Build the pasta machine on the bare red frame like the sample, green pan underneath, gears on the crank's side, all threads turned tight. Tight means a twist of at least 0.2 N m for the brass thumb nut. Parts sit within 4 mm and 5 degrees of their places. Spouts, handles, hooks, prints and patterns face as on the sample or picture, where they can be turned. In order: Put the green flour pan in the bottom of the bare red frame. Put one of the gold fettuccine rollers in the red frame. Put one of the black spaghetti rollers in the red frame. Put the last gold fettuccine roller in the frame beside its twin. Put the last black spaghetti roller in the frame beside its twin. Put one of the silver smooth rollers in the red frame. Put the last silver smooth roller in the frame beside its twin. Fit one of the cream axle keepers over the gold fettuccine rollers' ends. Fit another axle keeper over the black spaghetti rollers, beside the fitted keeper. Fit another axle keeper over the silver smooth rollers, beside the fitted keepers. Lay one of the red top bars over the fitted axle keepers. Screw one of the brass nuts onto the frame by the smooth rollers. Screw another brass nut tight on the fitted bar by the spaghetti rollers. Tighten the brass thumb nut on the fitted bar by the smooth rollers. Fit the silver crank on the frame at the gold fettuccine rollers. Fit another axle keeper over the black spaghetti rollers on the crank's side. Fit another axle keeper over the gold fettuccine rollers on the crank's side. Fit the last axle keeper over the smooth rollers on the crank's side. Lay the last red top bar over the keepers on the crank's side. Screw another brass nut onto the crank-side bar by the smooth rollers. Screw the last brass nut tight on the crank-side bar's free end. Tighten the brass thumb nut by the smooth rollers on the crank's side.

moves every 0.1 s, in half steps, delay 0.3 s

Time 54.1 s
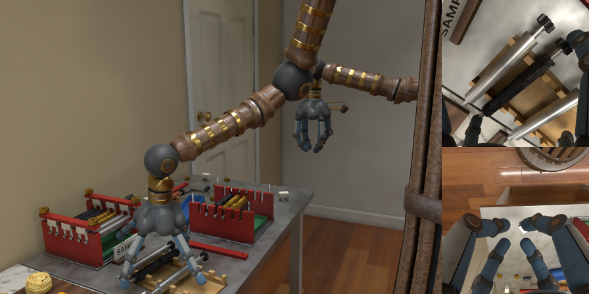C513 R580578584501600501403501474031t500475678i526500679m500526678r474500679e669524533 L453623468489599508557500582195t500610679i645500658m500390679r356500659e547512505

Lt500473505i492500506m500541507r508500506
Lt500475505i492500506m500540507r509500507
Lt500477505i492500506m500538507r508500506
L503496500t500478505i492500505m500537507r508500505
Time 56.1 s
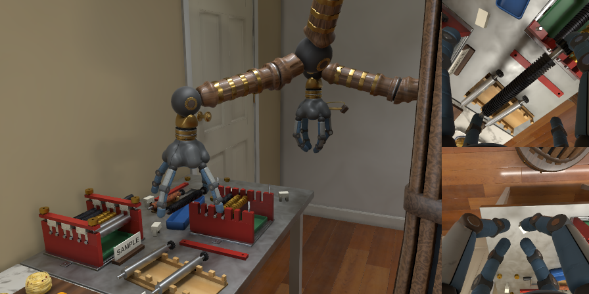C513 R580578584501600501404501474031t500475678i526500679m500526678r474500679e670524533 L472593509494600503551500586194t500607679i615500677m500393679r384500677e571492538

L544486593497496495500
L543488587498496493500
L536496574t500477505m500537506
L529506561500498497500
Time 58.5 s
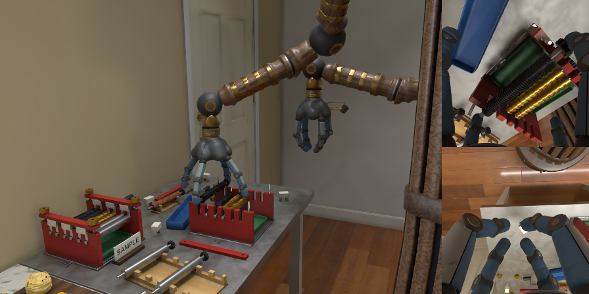C513 R580578584501600501403501474031t500475678i526500679m500526678r474500679e670524533 L488602544500600500547500588195t500607679i615500677m500393680r384500677e580484545

L500528497502500501500
L501518498
L500508497
L501500498
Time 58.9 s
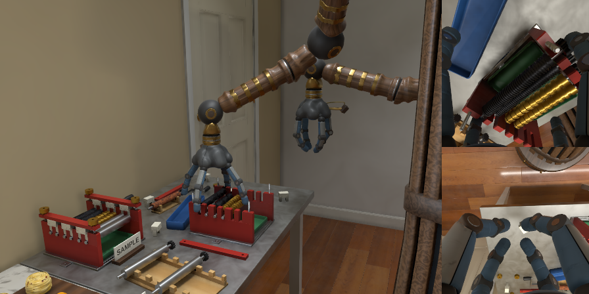C513 R580578584501600501403501474031t500475678i526500679m500526678r474500679e670524533 L488610545500600499546501589195t500607679i615500677m500393680r384500677e578487543

hold
hold
L501498498t500483504m500527506
Lt500494502m500509503
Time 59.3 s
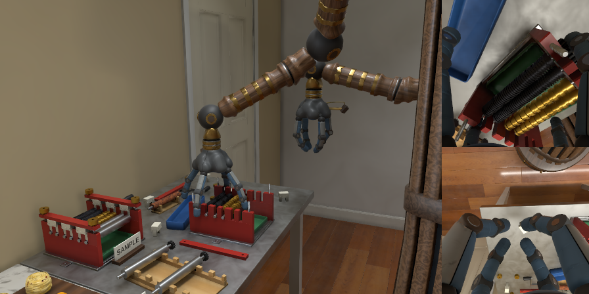C513 R580578584501600501403501474031t500475678i526500679m500526678r474500679e670524533 L488612545499600500546501589195t500607679i615500677m500393680r384500677e578487542

Lt500501500m500499500
hold
L501496498
L501484498
L501468498m500502501
L500448497t500498501
L500438497t500499500i506500497m500501500r494500497
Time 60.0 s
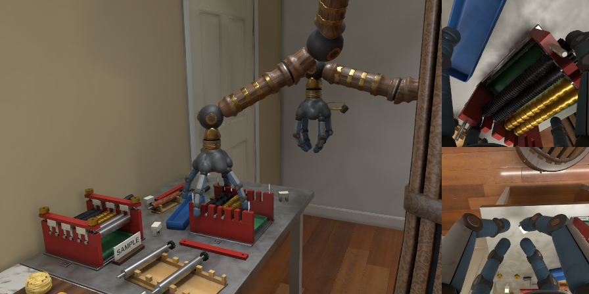C513 R580578584501600501403501474031t500475678i526500679m500526678r474500679e670524533 L488611545499600500546501589195t500609679i615500677m500390679r384500677e578487543

L502446501t500501500i518500491m500499500r484500491
L500464500i520500489m500499499r483500491
L498482499i519500488m500498499r484500490
Li513500490r486500490
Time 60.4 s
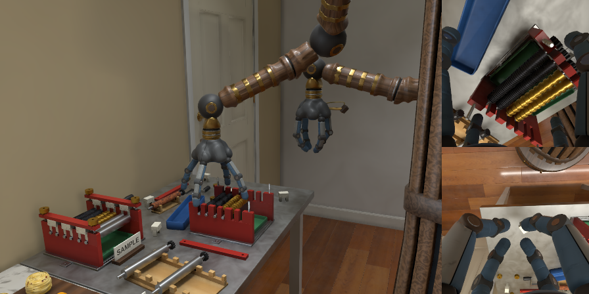C513 R580578584501600501403501474031t500475678i526500679m500526678r474500679e670524533 L488600545499600500546501589195t500607679i618500675m500392680r381500675e582482546

Lt500501500i509500492r488500491
Li505500496
Lr496500497
Li500500499r504500503
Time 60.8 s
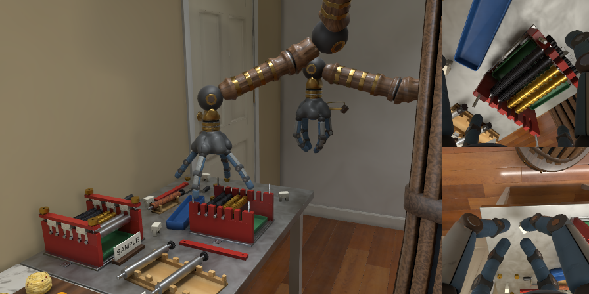C513 R580578584501600500403501474031t500475678i526500679m500526678r474500679e670524533 L488597545499600500546501589195t500609679i641500662m500391679r361500663e583481547

Li488500508r516500511
Li476500514r522500515
L501498498i474500513r525500513
hold
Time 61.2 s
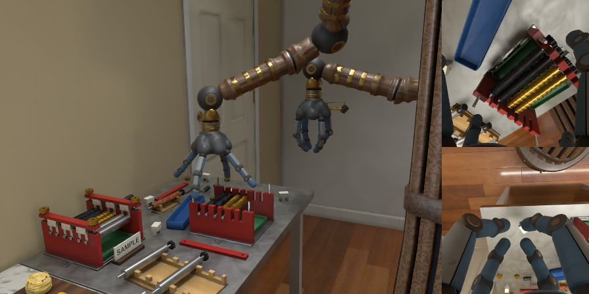C513 R580578584501600501403501474031t500475678i526500679m500526678r474500679e670524533 L488597545499600500546501589195t500610679i640500663m500390679r359500662e583481547

Lr510500502
hold
hold
L500482497t500497499i496500500m500503500r503500500
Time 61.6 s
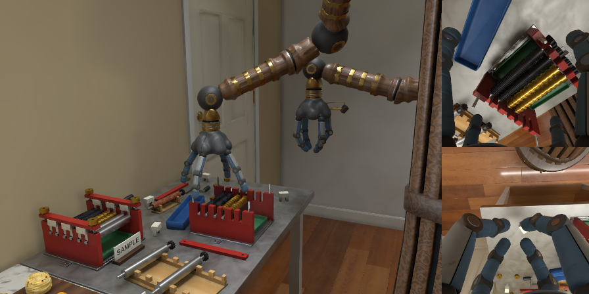C513 R580578584501600501403501474031t500475678i526500679m500526678r474500679e670524533 L488597545499600500546501589195t500610679i611500678m500390679r388500679e583481547

L498464493t500491499i491500500m500508500r508500500
L489450479498494499500t500489500i488500500m500512500r512500500
L478448460497488498500t500490500i489500500m500511500r512500500
L465468442497484498500t500492500i489500500m500511500r511500500
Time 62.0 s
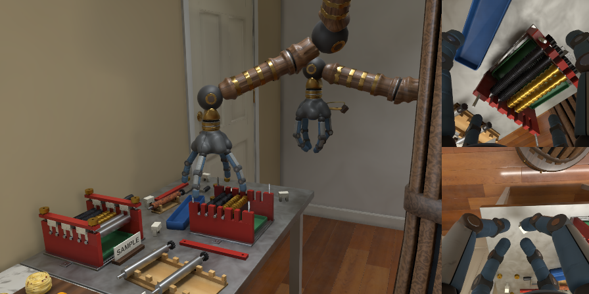C513 R580578584501600501403501474031t500475678i526500679m500526678r474500679e670524533 L488594545499600500546501589195t500608679i608500679m500393679r392500679e584480548

L454494429495482496500t500494500i489500500m500511500r511500500e439504503
L451506423495482496500t500495500i489500500m500511500r511500500e430510498
L453510424495480496500t500494500i489500500m500511500r511500500
L454510426497480498500t500493500i489500500m500511500r512500500
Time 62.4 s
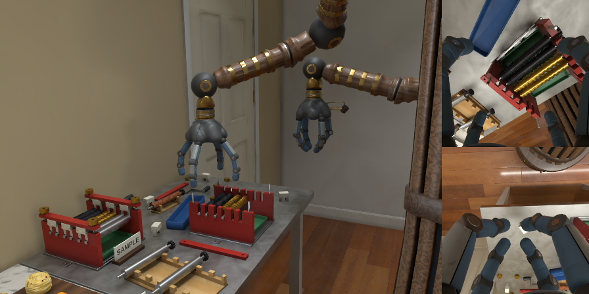C513 R580578584500600500403501474031t500475678i526500679m500526678r474500679e670524533 L482586535501600497537502593167t500595679i593500679m500407679r407500679e576479550

L456510427497482498500t500492500i489500500m500511500r512500500
L455510424497480498500t500491500i488500500m500511500r512500500
L454508426497480498500t500491500i488500500m500512500r512500500
L454508426494480498500t500491500i488500500m500512500r512500500
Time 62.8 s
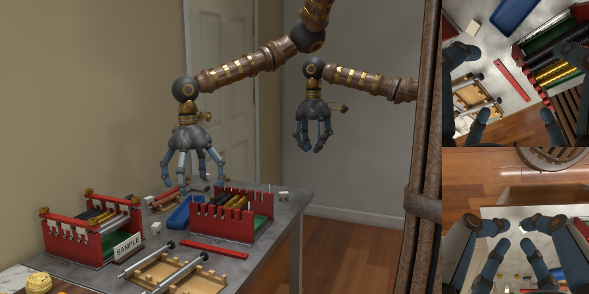C513 R580578584501600501403501474031t500475678i526500679m500526678r474500679e670524533 L471589518504600495523504597146t500587679i579500679m500421679r422500679e561482547

L454510426494480498500t500491500i488500500m500512500r512500500
L456510427497482498500t500491500i488500500m500512500r512500500
L457510425497482498500t500489500i488500500m500512500r512500500e426506467
L457510425496480499500t500488500i487500500m500513500r512500500e426504465
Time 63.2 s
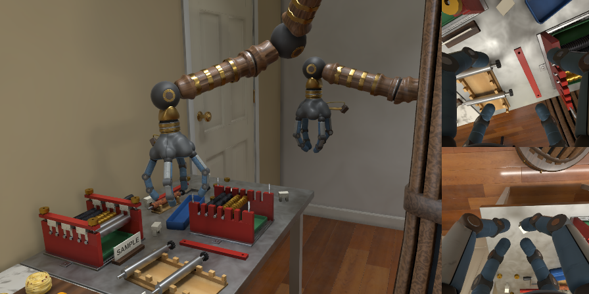C513 R580578584501600501403501474031t500475678i526500679m500526678r474500679e670524533 L461591502508599492508507599120t500575679i565500679m500435679r436500679e545485541

L454510429496480499500t500488500i487500500m500513500r512500500e430506460
L461518433496484499500t500488500i487500500m500513500r513500500e435508456
L468528444496486499500t500487500i493500500m500507500r507500500
L478540463497490500500t500487500i494500500m500506500r506500500
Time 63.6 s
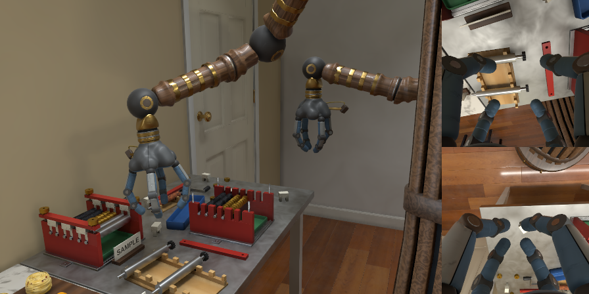C513 R580578584501600501403501474031t500475678i526500679m500526678r474500679e670524533 L451594486512599491493510599092t500561679i550500679m500450679r450500679e528487533

L489550479499494502500t500487500i496500500m500504500r504500500
L499552492t500497499i494500498m500506498r506500498
L503550500t500491496i483500494m500517494r516500494
L503542500t500499500i499500500m500501500r501500500
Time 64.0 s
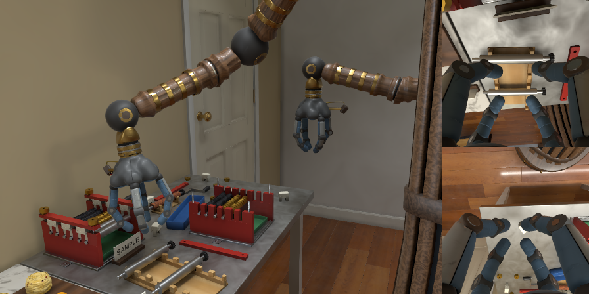C513 R580578584501600501403501474031t500475678i526500679m500526678r474500679e670523533 L444602475515598490484513598065t500545679i540500679m500460679r460500679e518489523

L503532500t500492498i493500497m500507497r507500497
L503516500t500503502i508500503m500492503r492500503
Lt500500501
hold
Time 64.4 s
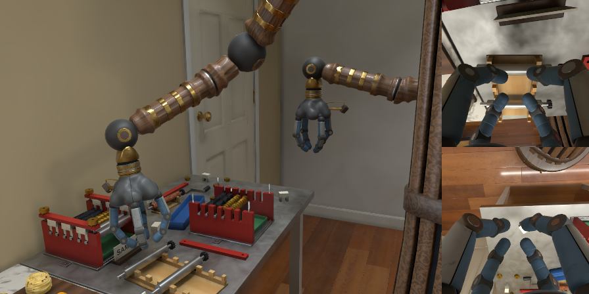C513 R580578584501600501403501474031t500475678i526500679m500526678r474500679e670523533 L444612474515598490483513598049t500538678i531500677m500469677r469500677e517493518

L503498500
L503500500
L504510498
L503522500
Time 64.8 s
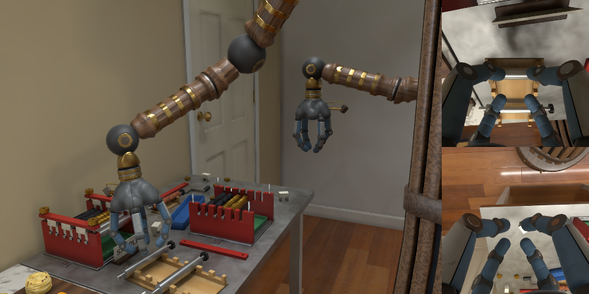C513 R580578584501600501403501474031t500475678i526500679m500526678r474500679e670523533 L444614474514598490483513598054t500537679i537500679m500463679r463500679e517493518

L504532501
L504534501
L504528498
L503516500e490502490
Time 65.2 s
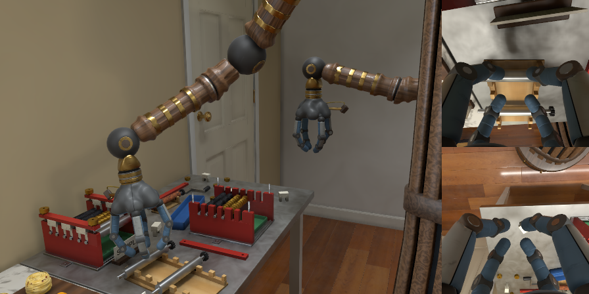C513 R580578584501600501403501474031t500475678i526500679m500526678r474500679e670523533 L444618475514598490483513598055t500537679i537500679m500463679r463500679e517495515

L503506500
hold
hold
hold
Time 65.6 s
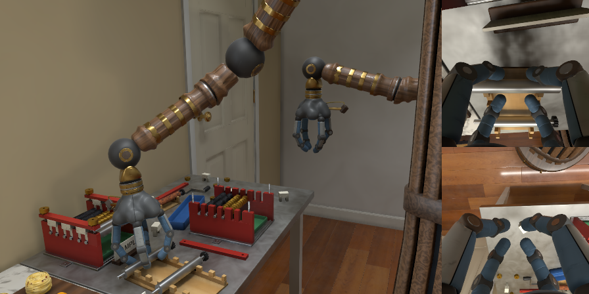C513 R580578584501600501403501474031t500475678i526500679m500526678r474500679e670524533 L445624474515598490483513598055t500537679i537500679m500463679r463500679e515496512

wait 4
Lt500495500i494500500m500506500r505500500
Lt500489500i489500500m500512500r511500500
Lt500489500i489500500r512500500
Lt500495498i491500496m500509496r509500496
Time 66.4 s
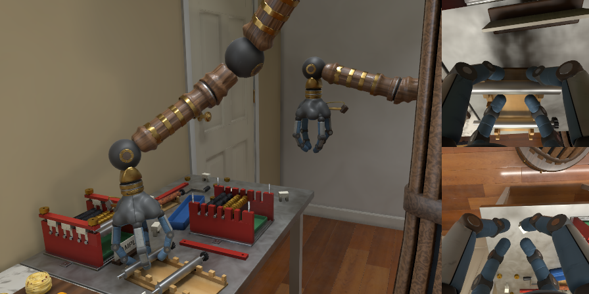C513 R580578584501600501403501474031t500475678i526500679m500526678r474500679e670524533 L444624475514598490483513598053t500536679i536500679m500464679r463500679e515496512

Lt500490494i482500490m500518490r518500490
Lt500486491i477499486m501523486r522501486
L503496500t500488493i483497491m502516491r515502492
Lt500487493i483495491m505517491r516505492
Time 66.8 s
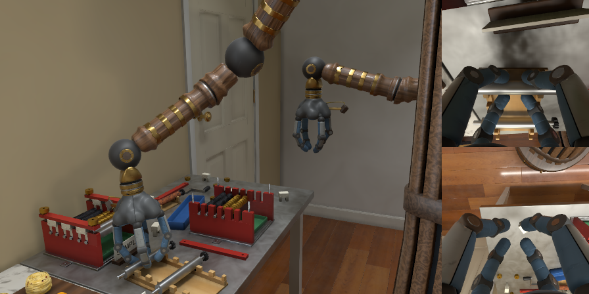C513 R580578584501600501403501474031t500475678i526500679m500526678r474500679e670524533 L444624475514598490483513598032t500527677i525503677m498476677r475498676e515496512

Lt500485492i480494489m506519489r518507490
Lt500483491i477494487m506522487r521508488
Li478493487m507522487
Lr521509488
L503486500i478492487m508522487r521510488
L503468500
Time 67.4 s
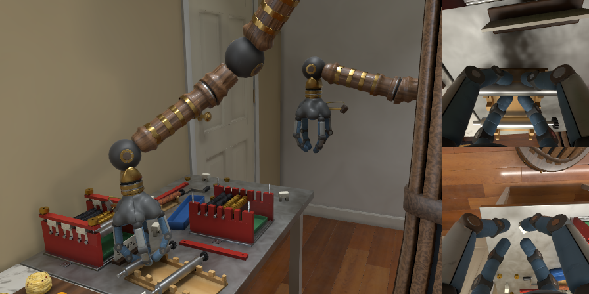C513 R580578584501600501403501474031t500475678i526500679m500526678r474500679e670524533 L445624475514598490483513598029t500526676i523504676m497477676r477496675e515496512

L506444502t500483490i478491487r521511488
L511418506502500501500e520476552
L524406514i478490487m509522487r521513488e533472564
L546410529503498502500e553472572
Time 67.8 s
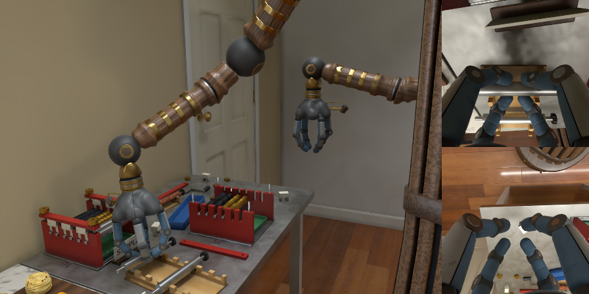C513 R580578584501600501403501474031t500475678i526500679m500526678r474500679e670524533 L445618475514599490483512598028t500526676i523504676m497477676r477496675e518494517

L566430542502496504500e573474573
L583454553503496505500i478489486m510521487r520514488e586476568
L591472559503496505500e591476562
L593482560503496505500i477488486m511521487r520516488
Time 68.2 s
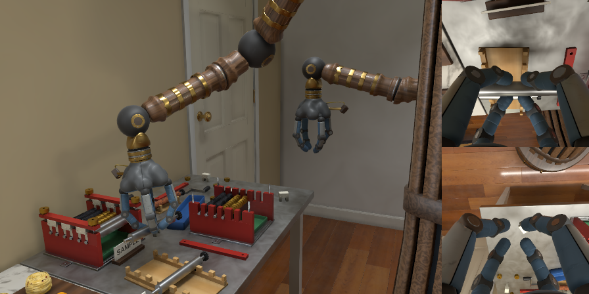C513 R580578584501600501403501474031t500475678i526500679m500526678r474500679e670524533 L453599481510599492482509598029t500526676i523503676m497477676r477497675e530488533

L594486561505496507500
L594488561505496507500
L594486561505494507500t499482490i477487486m512521488r520517488
L593486563505494507500
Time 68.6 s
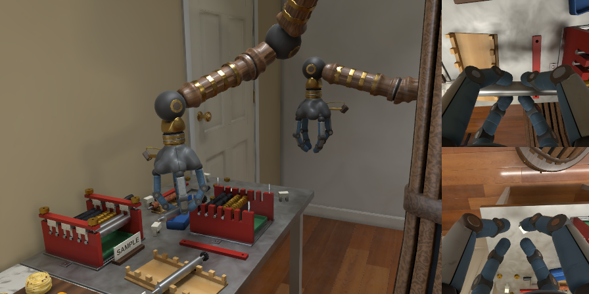C513 R580578584501600501403501474031t500475678i526500679m500526678r474500679e670524533 L473595495504600496478505598029t500526676i523503676m497477676r477497675e552483545

L593488563506496505500i477486486m513521488r520518488
L593488560506496505500
L591486559505496507500
L591486559503496505500t499481489i477485485m514521487
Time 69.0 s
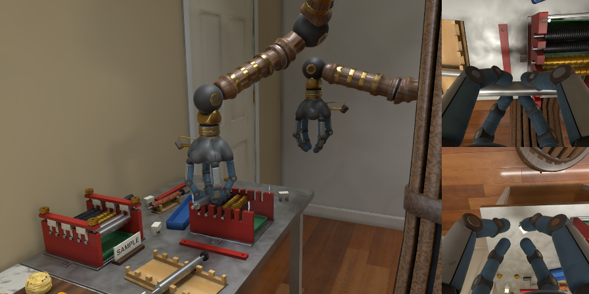C513 R580578584501600501403501474031t500475678i526500679m500526678r474500679e670524533 L493593509498600501475499597029t500526676i523503676m497477676r477497676e575473553

L586490555503496505500
L573496547503496505500
L554516535503498502500t499482489m515521487
L531542519502500501500
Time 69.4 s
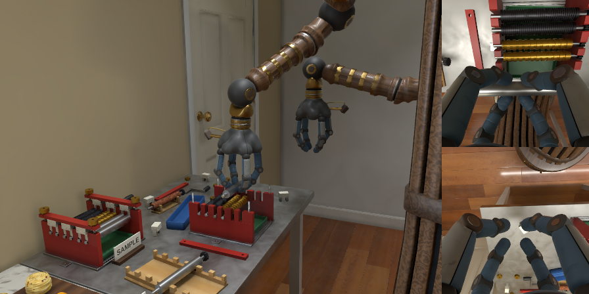C513 R580578584501600500403501474031t500475678i526500679m500526678r474500679e670524533 L513590522493600504472494596029t500526676i523503676m497477676r477497676e595461557

L513552510502500501500e505530484
L502544501t499482489i477484485m516522486
L500526497
L501508496
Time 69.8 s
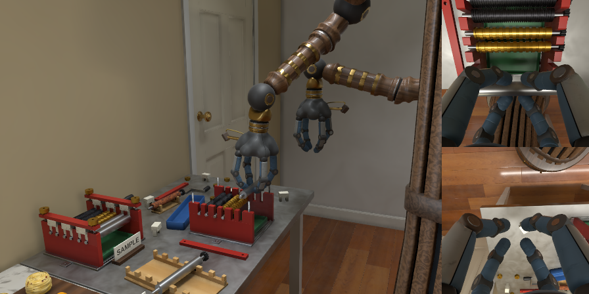C513 R580578584500600500403501474031t500475678i526500679m500526678r474500679e670524533 L521598528490599505471492595029t500525676i523503676m497477676r477497676e602462555

Lt499482489i477483485m517522486
Lt499482489m518522486
Lt499482489
Lt499482489
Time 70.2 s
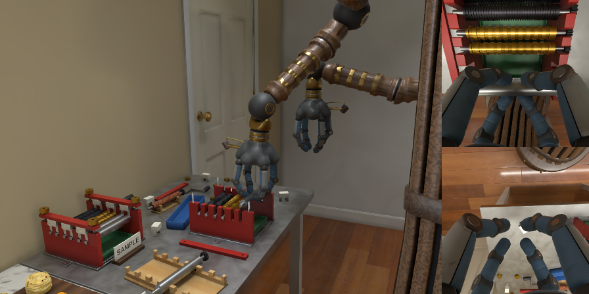C513 R580578584501600500403501474031t500475678i526500679m500526678r474500679e670524533 L521602528490599505471492595029t500525676i523502676m497477676r477497676e601464554

L498498499t499482489i477482486m518522486
L497500498t499482489
Lt499482489
Lt499482490i477482485
Lt499482490
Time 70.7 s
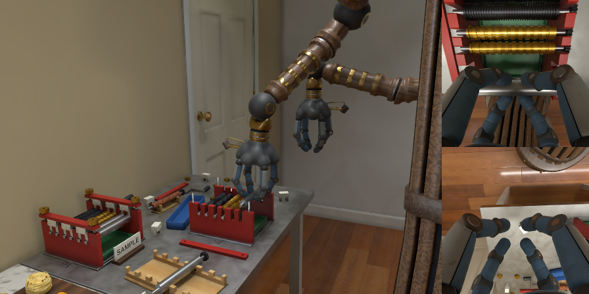C513 R580578584501600500403501474031t500475678i526500679m500526678r474500679e670524533 L521602528490599505471492595029t500525676i523502676m497477676r477497676e601464554

Lt499482489
Lt499482489
L500502497t499482489
L498508496503498500500t499482489
L497508495t499482489
L497508495501498498500t498482489
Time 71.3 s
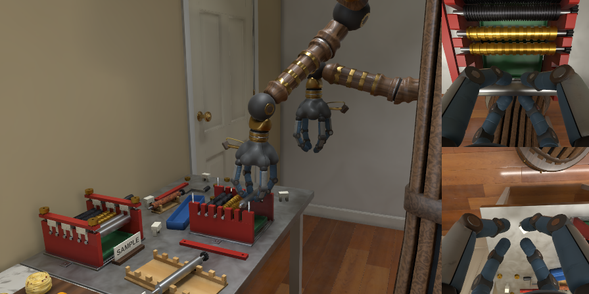C513 R580578584501600500403501474031t500475678i526500679m500526678r474500679e670524533 L520602528490599505471492595029t500525676i523502676m497477676r477497676e601465554

L500508497501500498500t498482489
L501510498t498482489
L501510498t498482489
L500508497t498482489
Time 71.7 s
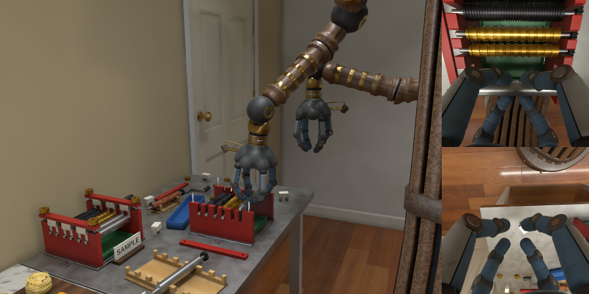C513 R580578584501600500403501474031t500475678i526500679m500526678r474500679e670524533 L520605528491599506469491595029t500525676i523502676m497477676r477497676e599467553

L500508497t498482489
L501508498t498482489
L501508498t498482489
L501510498t498482489
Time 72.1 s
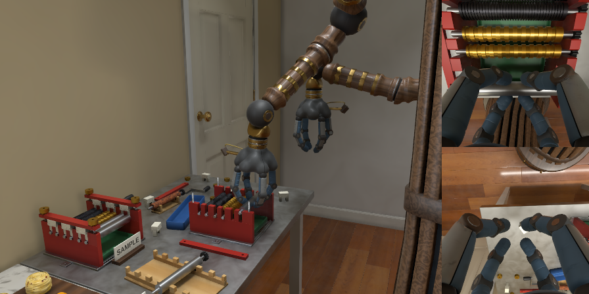C513 R580578584501600500403501474031t500475678i526500679m500526678r474500679e670524533 L520607528491599506470491595029t500525676i523502676m497477676r477497676e598468552

L500510497t498482489
L500508497t498482489e499510492
L500508497t498482489e502510491
L501508498t498482489e499510494
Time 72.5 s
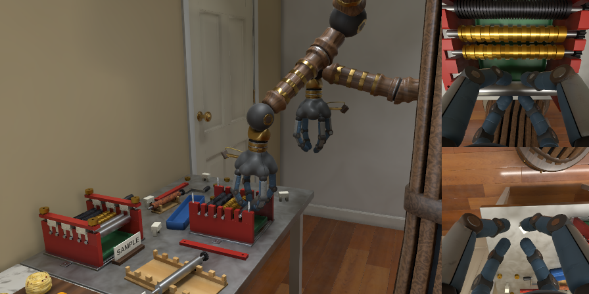C513 R580578584501600500403501474031t500475678i526500679m500526678r474500679e670524533 L520610528491599506470491595029t500525676i523502676m497477676r477497676e597470552

L501508498t498482489e498508496
L501508498t498481489e497508495
Lt498481489
L500500497t498481489
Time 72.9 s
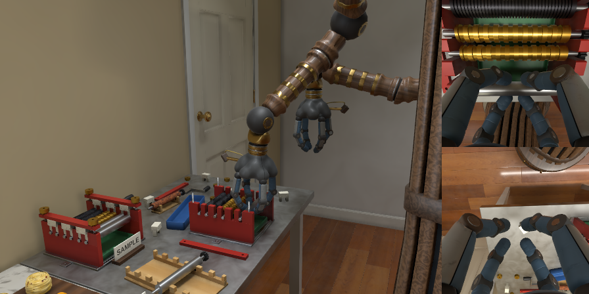C513 R580578584501600500403501474031t500475678i526500679m500526678r474500679e670524533 L520612528491599507470491595029t500525676i523502676m497477676r477497676e598472550

Lt498481489
Lt498481489
L501500498t499485491i480487488m513519489r518513490
Lt499494497i493496497m504507497r507504497
Lt500501500i501500500m500499500r499500500
Lt500501500
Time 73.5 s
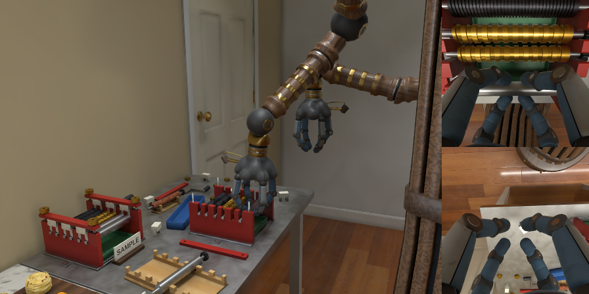C513 R580578584501600500403501474031t500475678i526500679m500526678r474500679e670523533 L520613528491599507470491595029t500525676i523502676m497477676r477497675e598473549

Lt500502500i502499500m501498500r498501500
Lt500502500i502498500m501498500r498501500
Lt500503500i504498500m502496500r496501500
Lt500503500i504498500r496502500
Lr498501500
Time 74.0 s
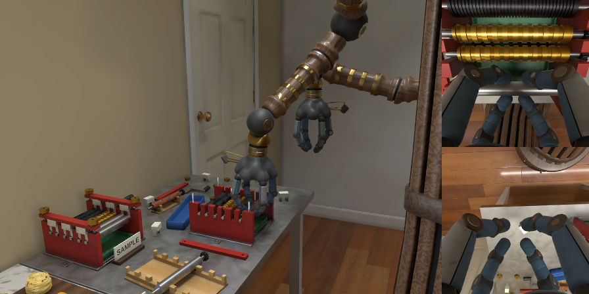C513 R580578584501600500403501474031t500475678i526500679m500526678r474500679e670523533 L520613528491599507470491595034t500528677i525504676m496475676r475496676e598473549

L500498497t500499500i501500500m500499500
Lt500499500i501500500m500498500r499500500
Lt500502501i504499501m501496501r496501501
Li504499502m501495502r496502502
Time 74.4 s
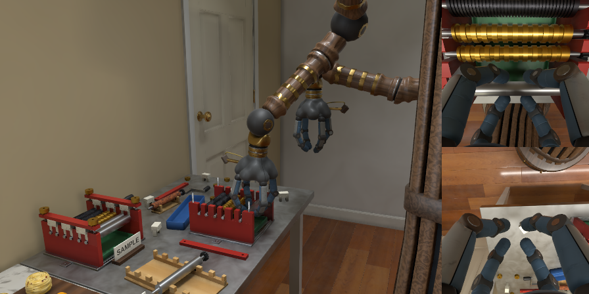C513 R580578584501600500403501474031t500475678i526500679m500526678r474500679e670523533 L520613528491599507470491595040t500531677i529502676m498471676r471497676e598473549

L500486497t500503502i504499502m501496502r496502502
L500468497t500503501i503499501m501497501
L501450498m501498501r497501501
L501440498i502499501
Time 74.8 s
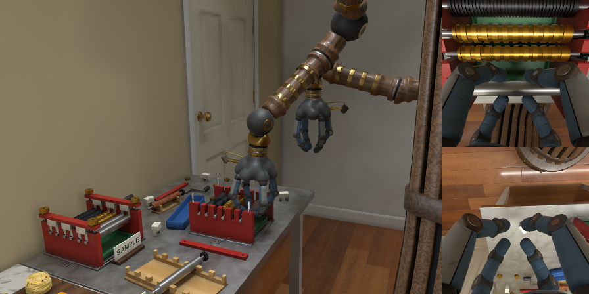C513 R580578584501600500403501474031t500475678i526500679m500526678r474500679e670523533 L520612528491599507470491595046t500533678i533501678m498467678r467499678e598472550

L500448497
L498462499
L498480499t500501501m501499500
hold
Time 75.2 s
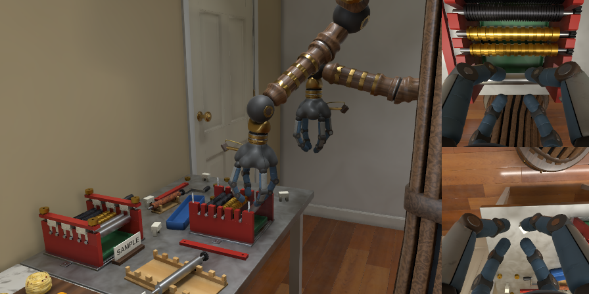C513 R580578584501600500403501474031t500475678i526500679m500526678r474500679e670523533 L520601528491599507470491595050t500535678i535500679m499465679r465500678e601465553

hold
hold
Lt500509503i514500504m500491503r486500504
Lt500531506i546500506m500468506r457500508
Lt500555504i575500498m500447504r414500493
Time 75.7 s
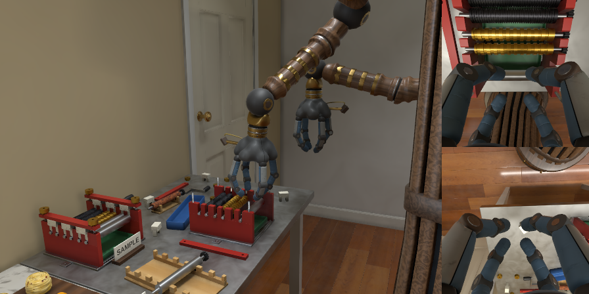C513 R580578584501600500403501474031t500475678i526500679m500526678r474500679e670523533 L520598528491599507470491595052t500536679i536500679m500464679r465500678e601463554

Lt500557498i583500482m500442498r411500479
Lt500541494i560500478m500455494r435500473
Li537500479
Lt500509497i518500487r487500490
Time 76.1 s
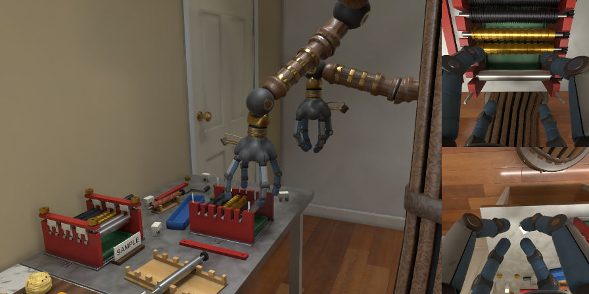C513 R580578584501600500403501474031t500475678i526500679m500526678r474500679e670523533 L520598528491599507470491595154t500589685i607500681m500415685r387500678e601463554

Li510500492
hold
L500498497t500500499i502500498
L493498487500504500500t500499500
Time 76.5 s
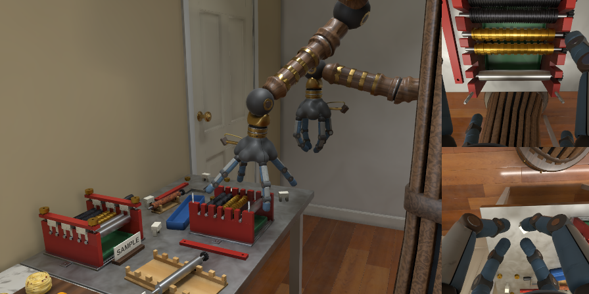C513 R580578584501600500403501474031t500475678i526500679m500526678r474500679e670523533 L520598528491599507470491595195t500610679i644500659m500391679r354500658e601463554

L481500470498510499500e494530485
L464502449498518499500
L450502430498526499500
L440500415498530499500
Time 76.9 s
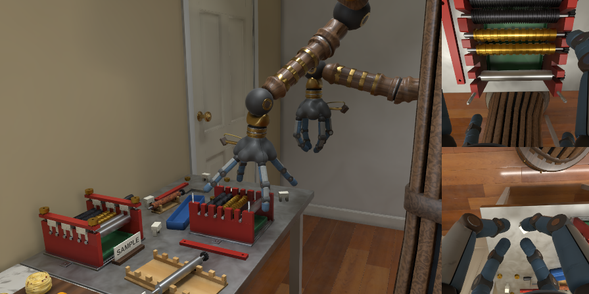C513 R580578584500600500403501474031t500475678i526500679m500526678r474500679e670523533 L518598525492599506473492596195t500610679i646500658m500391679r354500658e601466552

L435502405497532498500
L432502406497534498500e454588438
L432502406497534498500
L433502404498534499500
